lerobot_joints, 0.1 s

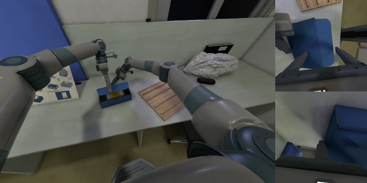R joints 78 18 -91 48 -52 61 -76, 783 -21 62, -1 71 -71, -100 -1 0, 0. L joints 95 4 -98 56 116 -100 -37, 639 -5 169, -39 0 -92, -92 -1 39, 126. Torso joints 635. Base. Head -20 46. Camera 133 -28 611, 65 -24 -72, -34 -94 0
{"right_j1.pos": 78.3, "right_j2.pos": 18.2, "right_j3.pos": -90.6, "right_j4.pos": 48.2, "right_j5.pos": -51.5, "right_j6.pos": 61.3, "right_j7.pos": -75.7, "right_grip.pos": 0, "left_j1.pos": 94.6, "left_j2.pos": 4.3, "left_j3.pos": -98.3, "left_j4.pos": 56.4, "left_j5.pos": 116.1, "left_j6.pos": -99.9, "left_j7.pos": -37.1, "left_grip.pos": 98, "t1.pos": 635.1, "forward.pos": 0.0, "left.pos": 0.0, "turn_left.pos": 0.0, "pan.pos": -20.1, "tilt.pos": 45.9}

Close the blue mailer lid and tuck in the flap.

{"right_j1.pos": 78.2, "right_j2.pos": 18.6, "right_j3.pos": -90.6, "right_j4.pos": 49.0, "right_j5.pos": -51.6, "right_j6.pos": 61.4, "right_j7.pos": -75.8, "right_grip.pos": 0, "left_j1.pos": 94.9, "left_j2.pos": 5.5, "left_j3.pos": -98.9, "left_j4.pos": 60.3, "left_j5.pos": 113.2, "left_j6.pos": -95.6, "left_j7.pos": -34.6, "left_grip.pos": 77, "t1.pos": 635.5, "forward.pos": 0.0, "left.pos": -0.1, "turn_left.pos": 0.0, "pan.pos": -20.1, "tilt.pos": 45.8}
